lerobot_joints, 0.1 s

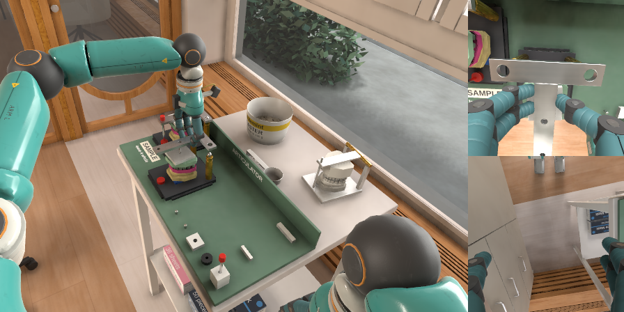R joints 123 51 -72 100 112 -97 -12, 436 -55 1081, 0 0 -100, 0 100 0, 126, tips 0 -75 146, 12 74 147, -12 74 147. L joints 92 101 -70 84 -76 92 -75, 456 532 1005, -1 0 -100, 15 -99 0, 21, tips 0 18 145, 12 -19 146, -12 -19 146. Torso joints 438. Camera 238 -143 1553, 35 68 -65, 91 -40 7
{"right_j1.pos": 122.6, "right_j2.pos": 51.4, "right_j3.pos": -72.0, "right_j4.pos": 100.4, "right_j5.pos": 111.5, "right_j6.pos": -97.0, "right_j7.pos": -11.8, "right_grip.pos": 100, "right_thumb_x.pos": 0.0, "right_thumb_y.pos": -74.9, "right_thumb_z.pos": 145.6, "right_index_x.pos": 11.5, "right_index_y.pos": 73.6, "right_index_z.pos": 146.7, "right_middle_x.pos": -11.5, "right_middle_y.pos": 73.6, "right_middle_z.pos": 146.7, "left_j1.pos": 91.6, "left_j2.pos": 100.5, "left_j3.pos": -69.9, "left_j4.pos": 83.6, "left_j5.pos": -75.8, "left_j6.pos": 92.4, "left_j7.pos": -75.3, "left_grip.pos": 16, "left_thumb_x.pos": 0.0, "left_thumb_y.pos": 18.5, "left_thumb_z.pos": 144.7, "left_index_x.pos": 11.5, "left_index_y.pos": -19.5, "left_index_z.pos": 145.9, "left_middle_x.pos": -11.5, "left_middle_y.pos": -19.4, "left_middle_z.pos": 146.1, "t1.pos": 437.9}

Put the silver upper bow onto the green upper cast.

{"right_j1.pos": 122.5, "right_j2.pos": 51.4, "right_j3.pos": -72.0, "right_j4.pos": 100.4, "right_j5.pos": 111.5, "right_j6.pos": -96.9, "right_j7.pos": -11.8, "right_grip.pos": 100, "right_thumb_x.pos": 0.0, "right_thumb_y.pos": -74.9, "right_thumb_z.pos": 145.6, "right_index_x.pos": 11.5, "right_index_y.pos": 73.6, "right_index_z.pos": 146.8, "right_middle_x.pos": -11.5, "right_middle_y.pos": 73.6, "right_middle_z.pos": 146.8, "left_j1.pos": 90.7, "left_j2.pos": 100.7, "left_j3.pos": -70.2, "left_j4.pos": 84.4, "left_j5.pos": -75.7, "left_j6.pos": 91.2, "left_j7.pos": -75.5, "left_grip.pos": 5, "left_thumb_x.pos": 0.0, "left_thumb_y.pos": 3.8, "left_thumb_z.pos": 138.7, "left_index_x.pos": 11.5, "left_index_y.pos": -9.3, "left_index_z.pos": 142.3, "left_middle_x.pos": -11.5, "left_middle_y.pos": -7.9, "left_middle_z.pos": 142.5, "t1.pos": 437.9}
